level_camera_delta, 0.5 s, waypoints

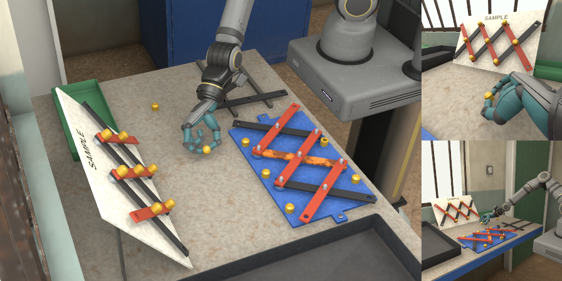R 4 811 877, 29 71 -64, -91 -1 -42, 5, tips 15 26 90, 15 50 92, 5 38 53. Base. Camera 830, 1 66 75, 100 -2 0

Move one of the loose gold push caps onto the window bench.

R499516500487506493495t500509496i502490494m500500500 B500500500
